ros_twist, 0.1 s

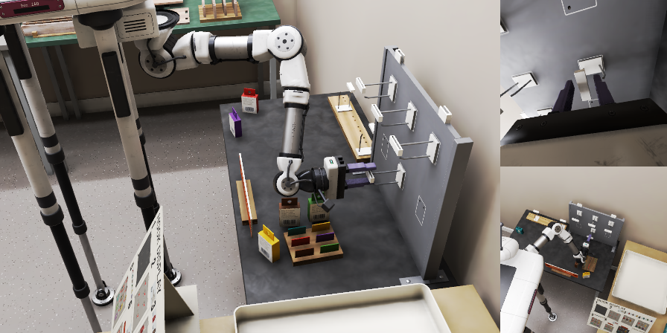R 706 -410 900, 99 -14 1, 1 0 -100, 38. Base. Camera 172 -1351 1769, 17 76 -62, 97 -26 -5

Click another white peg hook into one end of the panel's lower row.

twist: {linear: {x: -0.091, y: 0.019, z: 0.001}, angular: {x: 0.00, y: 0.00, z: 0.00}}
gripper: {position: 0.038}
cmd_vel: {linear: {x: 0.000, y: 0.000}, angular: {z: 0.00}}
